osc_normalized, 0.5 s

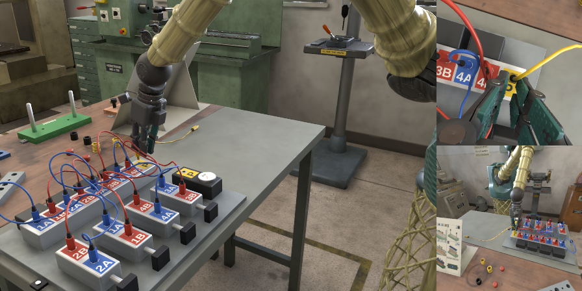R 608 -688 114, 10 -24 -96, -95 -31 -2, 14. Camera 1036 171 548, -57 -71 -42, -77 63 -1

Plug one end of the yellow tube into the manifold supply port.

[-0.002, -0.019, -0.014, 0.000, 0.000, 0.000, 0.87]
